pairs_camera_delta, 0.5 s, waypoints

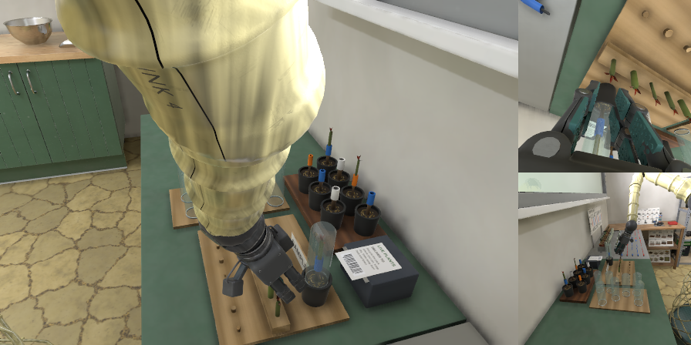R 51 199 656, 40 61 68, -50 -48 72, 27. Base. Camera 644, 1 -83 -55

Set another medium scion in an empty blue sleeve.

position x=+0 y=+36 z=+24 rotation rx=+0.1 ry=+0.0 rz=+0.1 | base forward=+0 left=+0 turn_left=+0.0
